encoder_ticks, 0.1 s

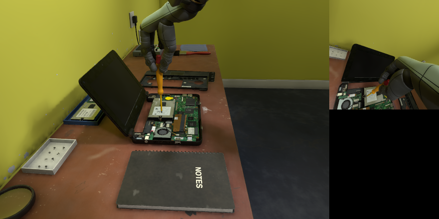R joints -70 -1 100 -12 -60 17, 271 471 170, 5 5 -100, 57 82 7, 3, tips 19 45 148, 30 66 150, 7 69 149, -14 52 67. Torso joints 818. Camera -289 379 359, 86 13 -49, 13 -99 -4
1248,2033,3190,1908,1367,2243,3,19,45,148,30,66,150,7,69,149,-14,52,67,818

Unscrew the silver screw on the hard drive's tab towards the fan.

1194,2049,3172,1777,1307,2457,0,19,61,143,28,57,146,7,59,144,-14,51,68,818
